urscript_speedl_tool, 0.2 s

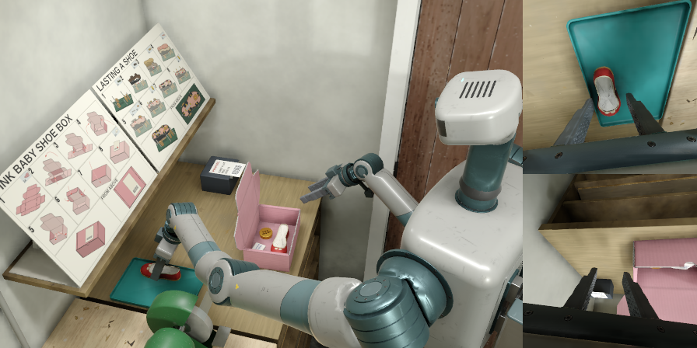R 111 1173 1345, -64 68 36, -49 0 -87, 50. L -352 1239 1102, -39 92 11, -28 0 -96, 64. Base. Camera 2159, -2 63 78, 100 4 0

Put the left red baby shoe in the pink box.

speedl(in_tool([0.000, 0.002, -0.002, 0.00, 0.00, 0.00]), a=5) # right
rq_move(155) # right
speedl(in_tool([0.014, 0.027, 0.032, 0.00, 0.00, 0.00]), a=5) # left
rq_move(127) # left
set_base([0.000, 0.000, 0.00])
